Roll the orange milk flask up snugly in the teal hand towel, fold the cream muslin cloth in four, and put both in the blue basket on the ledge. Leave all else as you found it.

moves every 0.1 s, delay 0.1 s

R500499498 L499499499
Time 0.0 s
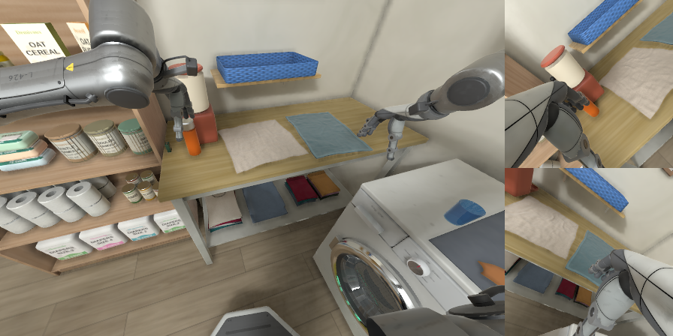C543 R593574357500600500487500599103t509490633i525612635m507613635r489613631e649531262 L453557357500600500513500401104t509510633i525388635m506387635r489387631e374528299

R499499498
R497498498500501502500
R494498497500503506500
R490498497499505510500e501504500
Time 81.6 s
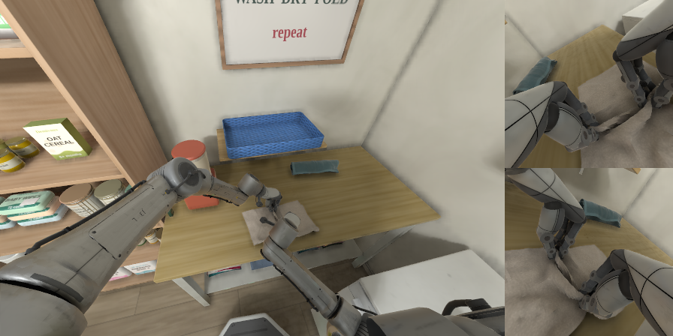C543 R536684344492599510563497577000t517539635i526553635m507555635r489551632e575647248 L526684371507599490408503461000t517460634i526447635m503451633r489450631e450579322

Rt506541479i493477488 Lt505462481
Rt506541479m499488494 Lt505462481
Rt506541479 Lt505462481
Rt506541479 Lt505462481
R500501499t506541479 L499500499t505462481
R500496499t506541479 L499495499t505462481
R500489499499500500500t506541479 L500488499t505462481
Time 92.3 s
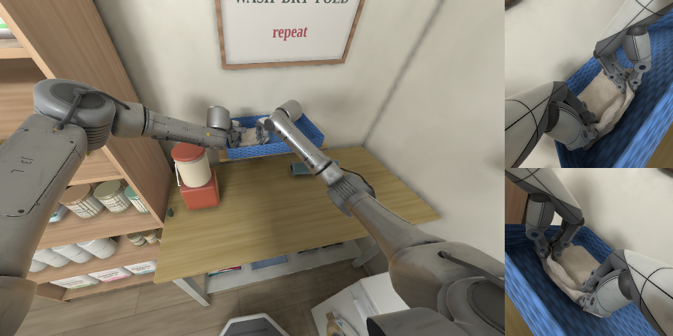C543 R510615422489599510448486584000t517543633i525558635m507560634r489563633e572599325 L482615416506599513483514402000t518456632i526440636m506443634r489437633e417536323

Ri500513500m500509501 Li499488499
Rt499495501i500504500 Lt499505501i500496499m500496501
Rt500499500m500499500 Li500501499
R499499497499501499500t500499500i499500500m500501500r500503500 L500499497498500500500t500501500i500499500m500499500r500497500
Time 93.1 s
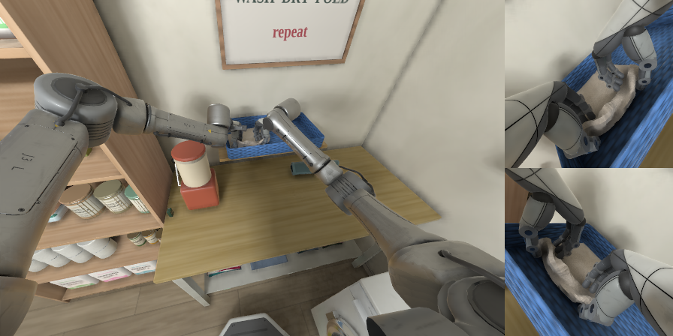C543 R510614419495600500447498585029t515528635i525574636m507573635r489574632e571595328 L482614413505600502483503401029t515472634i525427635m506427636r489426632e422530323

R501470490497500498500 L503470490496500501500e508475495
R501458492503500502500 L500458491504500500500e494474492
R501454493508500505500 L499454491509500499500
R500458493509500505500 L499458492510500498500
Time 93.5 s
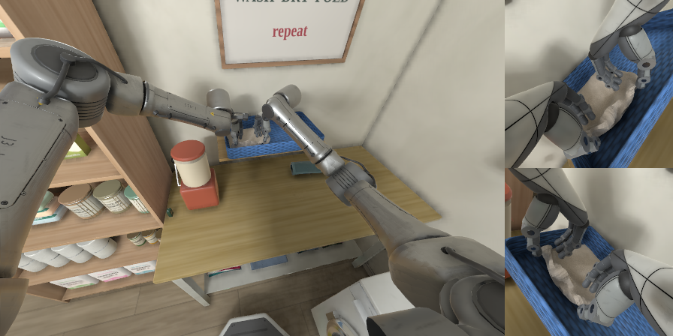C543 R511600416494600502448495585029t515528635i525574636m507573635r489574632e572591330 L483599410504600504483505402030t515472634i525427635m506427636r489426632e420518320

R500467495507500504500 L499468494508500498500
R501478497505500503500 L499479497506500499500
R500490499 L500490498
R500497499 L500497499
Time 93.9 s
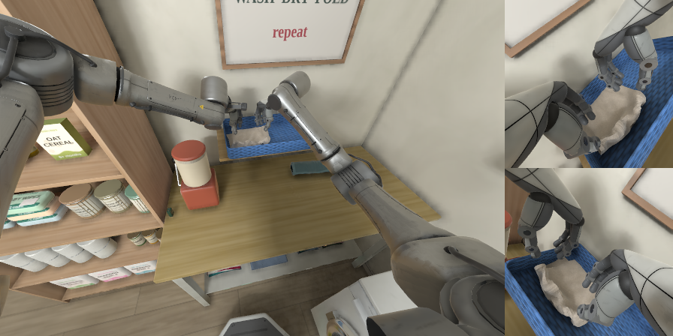C543 R511590415490599510448486584029t515528635i525574636m507573635r489574632e575590330 L483590410506599513483514402030t515472634i525427635m506427636r489426632e415514318

hold
hold
hold
hold
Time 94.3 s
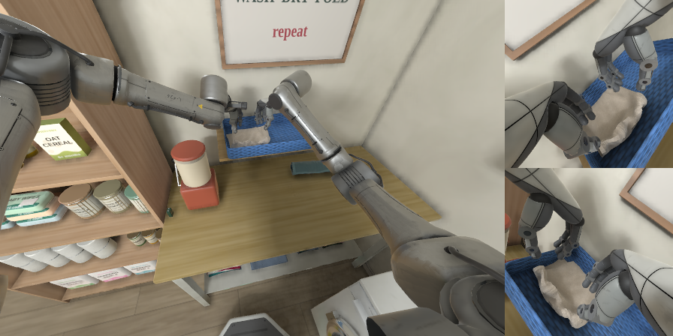C543 R511590415490599510448486584029t515528635i525574636m507573635r489574632e575590330 L483590410506599513483514402030t515472634i525427635m506427636r489426632e415514317

R499499498 L499499498
R499499498 L499499498
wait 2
R501505505t501504500i500497500m500497500r500496500 L501506504t501497500i500503500m500503500r500503500
R503512512t501507500i500495500m500495500r500494500 L503513512t501494500i500505500m500506500r500506500e515514509
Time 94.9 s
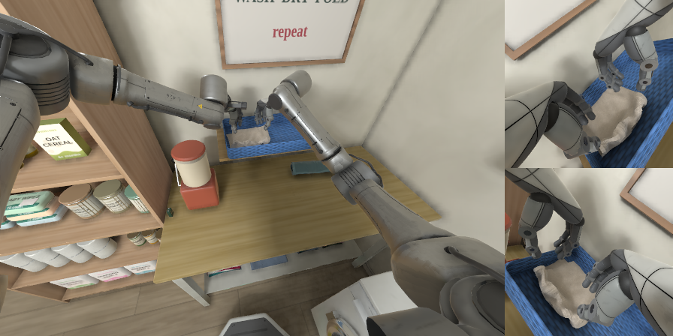C543 R511590415490599510448486584029t515528635i525574636m507573635r489574632e574590330 L483590410506599513483514402029t515472634i525427635m506427636r489426632e415515318

R505518519i500495500m500495500r500494500 L504519519e521520512
R507521523t501506500i500494500m500495500r500494500 L506521523t501496500i500505500m500506500r500506500e523524512
R507523523t501505500i500494500m500495500r500494500 L506524523500500500500t501496500i500505500m500506500r500506500e524527511
R505524521500500500500t501505500i500494500m500495500r500494500 L504524521500500500500i500505500m500506500r500506500
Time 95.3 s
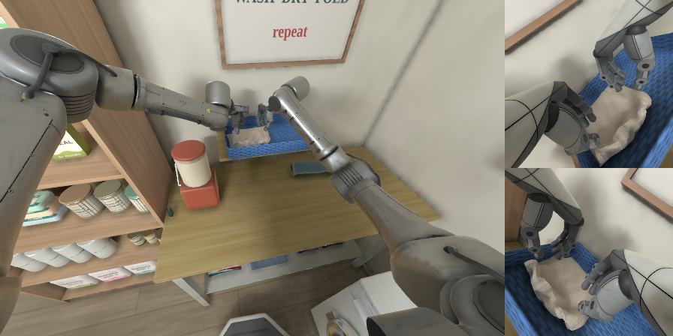C543 R513598424490599509448487584015t516535635i525567636m507567635r489567632e572590330 L485598419506599513483513402017t516466634i525433635m506434636r489433632e424523322

R502525515499500499500t501504500i500495500m500495500 L502526514499500500500t501496500i500505500r500505500
R500525509498500498500t500504499i499497499m500499500 L501525509498500500500t501496500i500504500
R498522504498500498500t501511496i499493497m500497498 L499522504498500501500t501496500m500501500
R499517500498500498500t500501500i500499500m500499500 L498517500498500501500t500495499i500503499m500502499
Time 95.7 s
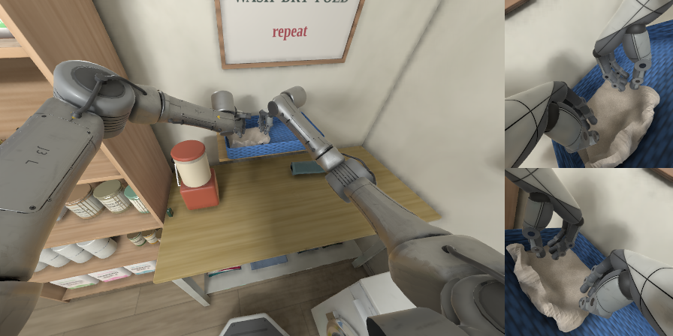C544 R514610430491599506448491585002t517542634i524560635m507562635r489562632e569590331 L486610425506599509483510402006t517461634i525439636m506439636r489439632e431532325

R498509491497500498500t500505498i500497499m500498499 L498509491496500501500t500500501i500501500m500501500
R496504482496500497500t500508497i499495498m500497499 L497504482495500501500t500500501
R495501477495500497500t499497501i500501500m500499500 L496501476494500501500t500501500e496492498
R495501476495500496500i500503501m500500501 L495501475494500501500e497492499
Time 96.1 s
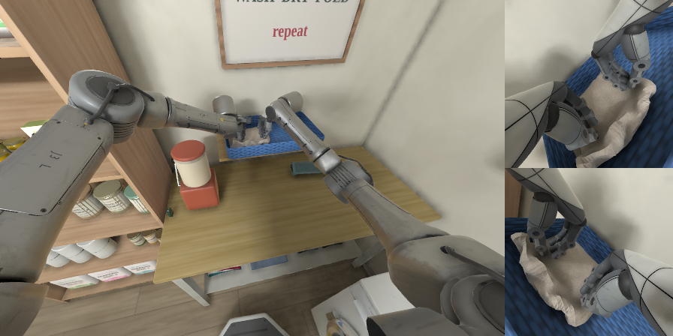C544 R514614426495600501447496585000t518547632i524558634m507560634r489562632e569592330 L485614421504600503483504402005t517460635i525440635m506440636r489439632e429531324

R494501478494500496500m500502501r500499500 L496502477493500501500
R494503479494500496500t500503499i500499500m500499500r500495500 L495504479493500501500
R495505484495500498500t500499500i500500501m500500501r500500499 L496504483495500501500
R497504489497500499500 L497503488497500501500
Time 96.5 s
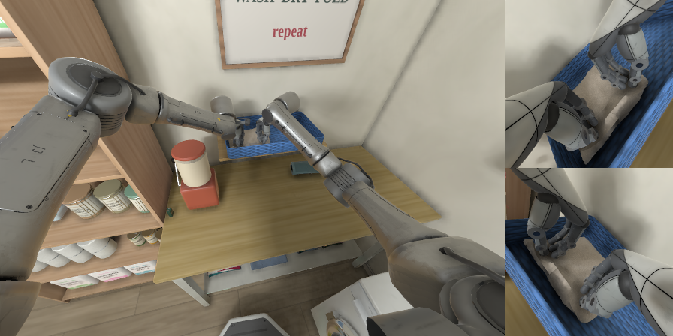C543 R512615417500600494448505585001t517543634i524560635m507560635r489559632e569594329 L484615412503600494483495402004t517460634i525440636m506440636r489439632e427528324

R499494494m500501500 L499494494
R499482497 L499482497500500500500
R500469498502500501500 L499469497502500500500e499484496
R500460497504500502500 L499462496504500499500e497478494
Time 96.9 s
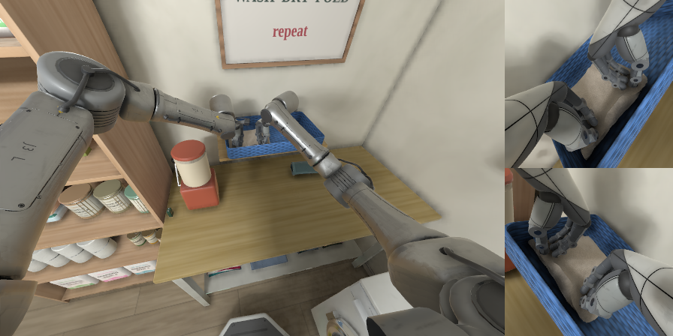C544 R511609416500600493448506585003t517541634i524560636m507561635r489561631e570591330 L483609410503600494483494402004t517460634i525440636m506440636r489439632e425523322

R501457495507500504500 L500457494508500499500
R501457493509500505500 L500458492510500498500
R501466493508500505500 L500466492510500498500
R501475495506500504500 L499476494507500498500
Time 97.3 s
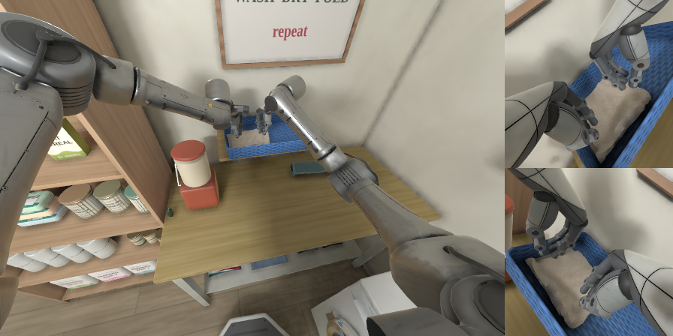C543 R512594415494600503448494585003t517541634i524560636m507561635r489561631e573589331 L484594409505600505483506402004t517460634i525440636m506440636r489439632e419513318

R500487497 L499487497504500499500
R500495499501500501500
hold
hold
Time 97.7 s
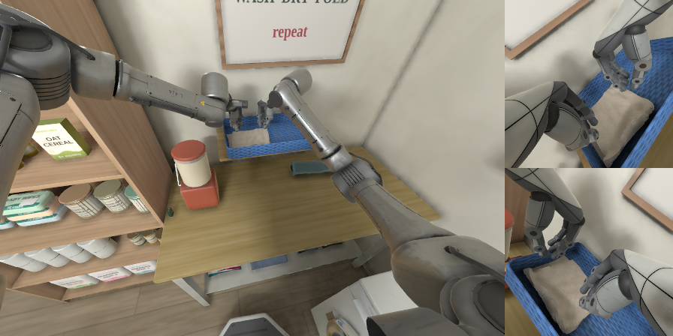C543 R512590414491599507448490585003t517541634i524560636m507561635r489561631e574589330 L484590409506599510483511402004t517460634i525440636m506440636r489439632e417512317

hold
hold
R504499489t499496500i500504499m500503500r500504501 L500498495t499504501i500496500m500496500r500496500
R510499480t499492500i500507499m500507500r500507501 L500499492t499507501i500492500m500492500r500493500
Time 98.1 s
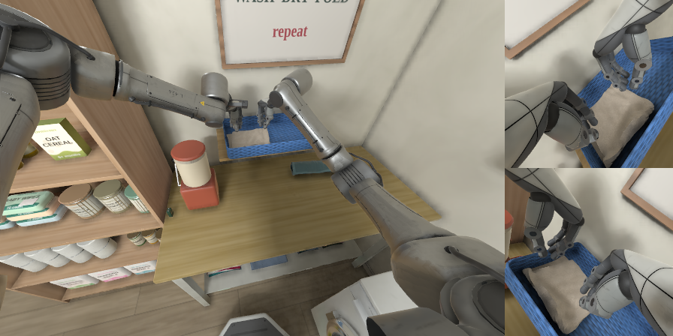C543 R512590414491599507448489585004t517541634i524560636m507561635r489562631e575590330 L484590409506599510483511402004t517460634i525440636m506440636r489439632e417512317

R517500469t498490500i500511500m500510500r500510500 L501498488t498510500i500489500m500489500r500491500
R523500459t498489500i500512500m500511500r500510500 L501498485t498511500i500489500m500489500r500490500e498496498
R527500452t498489500i500512500m500511500r500511500 L501497482t498511500i500489500m500489500r500489500
R529501450t498489500i500511500m500511500r500511500 L501498479t498511500i500489500m500489500r500489500
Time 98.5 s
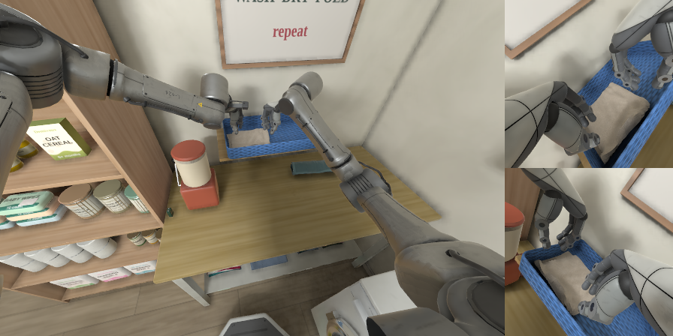C543 R521590398491599508448489585030t515528634i524574635m507574635r489574631e586598322 L484589403506599510483511402031t515473635i525426635m506426636r489426632e415510315

R531508452500501500500t498489500i500511500m500511500r500512500 L501498477t498511500i500488500m500489500r500488500
R533517457501504500500t498488500i500511500m500511500r500511500 L501498475t498512499i500489500m500489500r500488500
R533529469503507501500t498488500i500511500m500511500r500511500 L501497474t498512499i500489500m500489500r500488500
R533539480505509501500t498488499i500511500m500512500r500511500 L501497473t498512500i500489500m500489500r500488500
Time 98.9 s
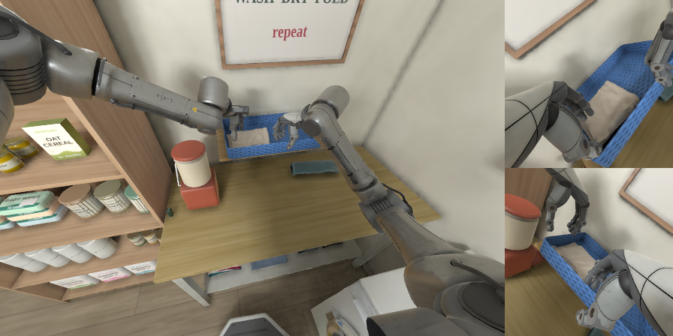C543 R535597382490599512453485587058t513514634i524588635m507588635r489589631e599609308 L485588394506599510483511402058t513486634i525412636m506412636r489411632e410508313

R532547490507511501500t498489499i500511500m500512500r500511500 L502497472t498511500i500489500m500488500r500489500e495493495
R530549496508512501500t498489500i500511500m500512500r500511500 L501497472t498511500i500489500m500488500r500489500e496492494
R528550498508512501500t498489500i500511500m500511500r500511500 L501497473t498511500i500489500m500489500r500489500
R528550498508512501500t498489500i500507501m500511500r500511500 L501498474t498511500i500489500m500489500r500489499
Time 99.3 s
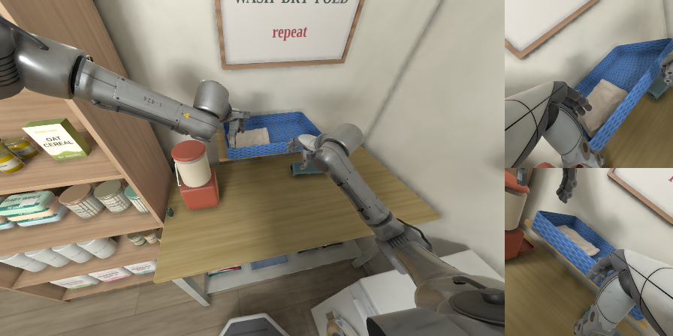C543 R546614380491597522466476591083t511501634i524601635m507601635r489601632e604624287 L486587384506599510483511402083t511498634i525399636m507399636r489399632e406505311

R528551498508512501500t499492500i500507500m500508500r500509500 L501498476t499510499i500491500m500490500r500490499
R528551498508512501500i500505500 L501498479i500494499
R526548498508512501500 L500498482
R524544499507511501500 L500498485
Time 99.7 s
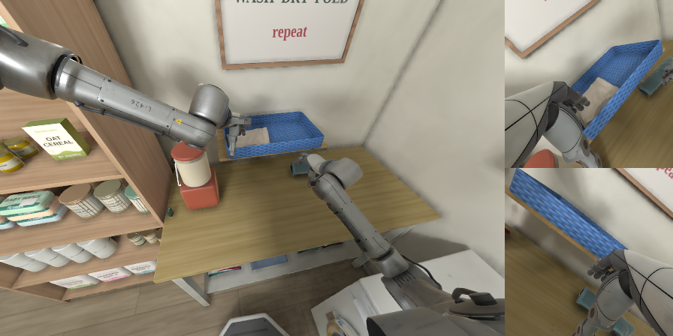C543 R558635380493594534482465592102t509492634i525610635m507610635r488611632e600635266 L486587375506599510483511402104t509510633i525390635m507388636r489388631e404504309

R518535499506509500500 L500499488
R512525499504506500500 L500499490
R506513499503504500500 Le502497500
hold
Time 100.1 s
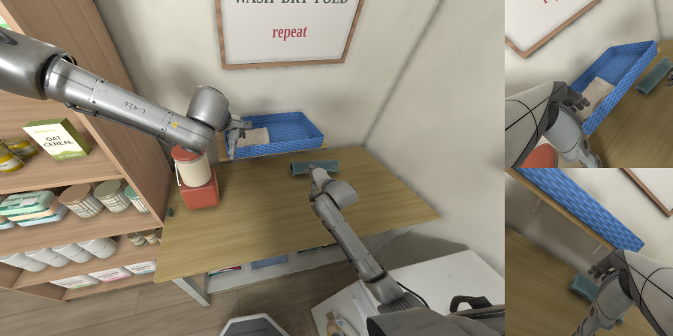C543 R566648380497591541493459591102t509492634i525611635m507611635r488611632e595640257 L487586371506599510483511402104t509510633i525390636m507387636r489387631e403503309

hold
hold
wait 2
R499499500
hold
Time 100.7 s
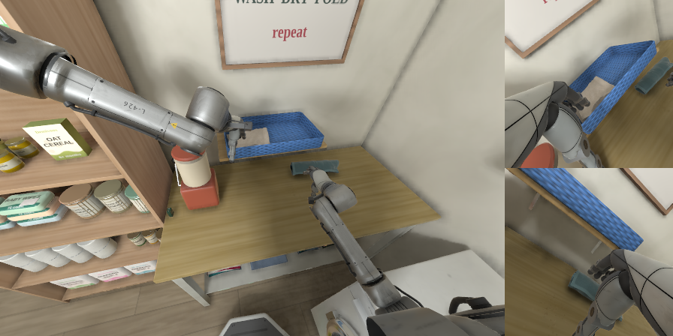C543 R566649380497591542494458590102t509492634i525611635m507611635r488611632e594640257 L487587371506599510483511402104t509510633i525390636m507387636r489387631e404503309

hold
R499498499
hold
L499499499
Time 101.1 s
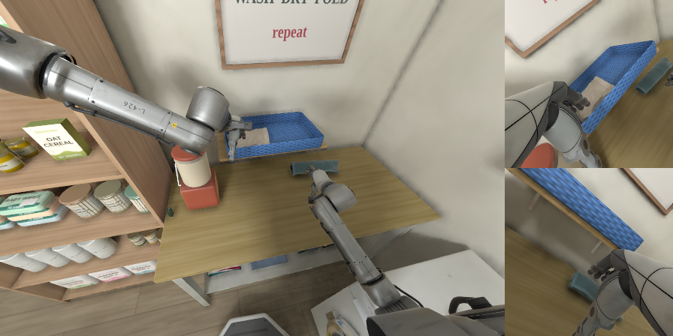C543 R566649381497591542494458591102t509492634i525611635m507611635r488611632e594640257 L487587371506599510483511402104t509510633i525390636m507387636r489387631e404503309

R500499499 B503498501
B513494502
B523489503
B528486503
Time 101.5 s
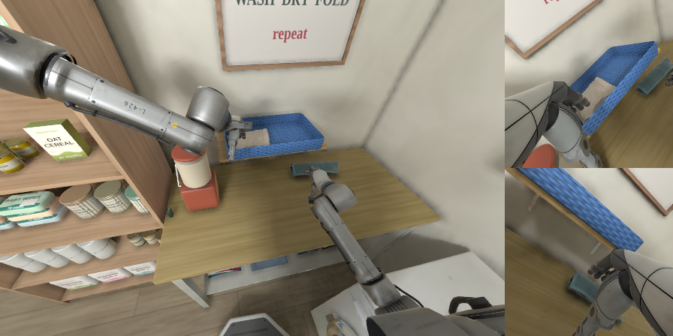C543 R566648382497591542494458590102t509492634i525611635m507611635r488611632e594640258 L487586372506599510483511402104t509510633i525390636m507387636r489387631e404503309

B523488503
B512494502
hold
hold
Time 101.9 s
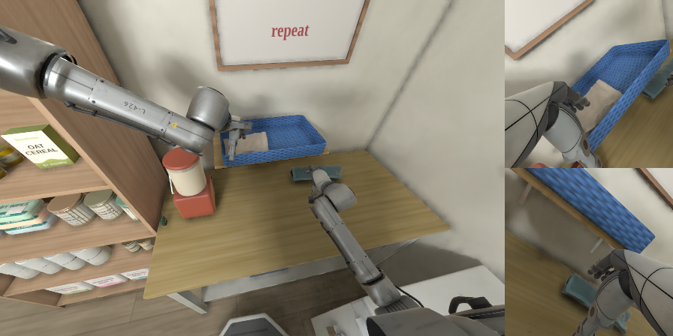C544 R565649379497591542494458591102t509492634i525611635m507611635r488611632e593640254 L486587370505599510483510402104t509510633i525390636m507387636r489387631e403502306

hold
hold
hold
hold
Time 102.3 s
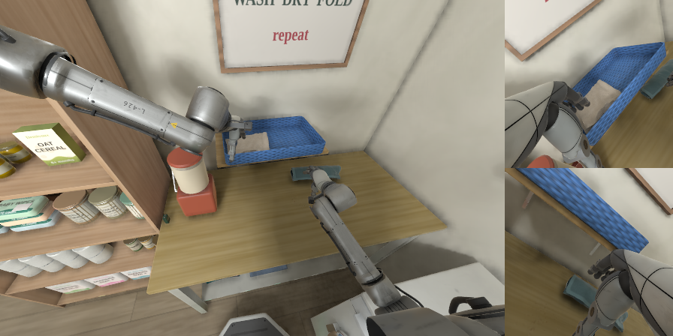C543 R566649382497591542494458590102t509492634i525611635m507611635r488611632e594640258 L487587372506599510483511402104t509510633i525390636m507387636r489387631e404503310

hold
hold
hold
hold
